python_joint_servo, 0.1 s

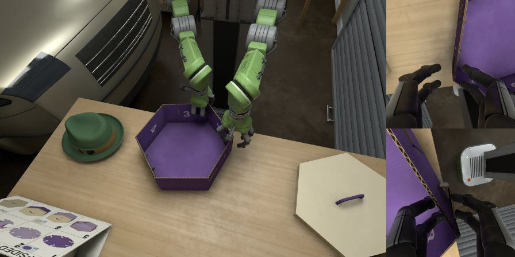R joints -26 -3 63 44 128 144 -20, 457 11 87, -15 2 -99, -98 16 15, 17, tips 19 -23 144, 18 10 140, -18 14 141, -18 -8 139. L joints -4 14 59 33 130 135 -146, 600 162 144, 1 -1 -100, -18 -98 1, 39, tips 18 29 146, 18 -27 146, -18 -27 146, -18 30 146. Torso joints 754. Base. Camera 1042 181 868, -52 -20 -83, -27 96 -6
right.servo_j([-0.458, -0.059, 1.101, 0.773, 2.240, 2.511, -0.348])
right.gripper.move(0.017)
right.move_thumb(0.019, -0.023, 0.144)
right.move_index(0.018, 0.010, 0.140)
right.move_middle(-0.018, 0.014, 0.141)
right.move_ring(-0.018, -0.008, 0.139)
left.servo_j([-0.066, 0.252, 1.036, 0.572, 2.273, 2.350, -2.557])
left.gripper.move(0.039)
left.move_thumb(0.018, 0.029, 0.146)
left.move_index(0.018, -0.027, 0.146)
left.move_middle(-0.018, -0.027, 0.146)
left.move_ring(-0.018, 0.030, 0.146)
torso.move(0.754)
base.move(0.000, 0.000, 0.000)

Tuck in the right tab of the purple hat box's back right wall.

right.servo_j([-0.457, -0.060, 1.110, 0.762, 2.235, 2.512, -0.377])
right.gripper.move(0.053)
right.move_thumb(0.018, -0.033, 0.148)
right.move_index(0.018, 0.039, 0.148)
right.move_middle(-0.018, 0.037, 0.147)
right.move_ring(-0.018, -0.032, 0.147)
left.servo_j([-0.032, 0.165, 1.204, 0.551, 2.189, 2.481, -2.639])
left.gripper.move(0.067)
left.move_thumb(0.018, 0.041, 0.147)
left.move_index(0.018, -0.041, 0.147)
left.move_middle(-0.018, -0.041, 0.147)
left.move_ring(-0.018, 0.046, 0.146)
